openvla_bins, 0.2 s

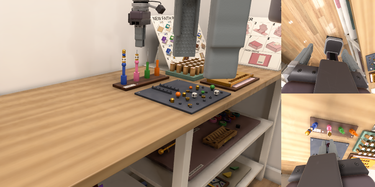R -2 -198 988, -2 95 33, 39 -29 87, 11. L 64 -43 274, -2 94 33, -15 -33 93, 94. Base. Camera 303, 3 -94 -33

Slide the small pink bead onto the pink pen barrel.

118 122 135 128 128 128 25 128 128 128 128 128 128 255 128 128 128
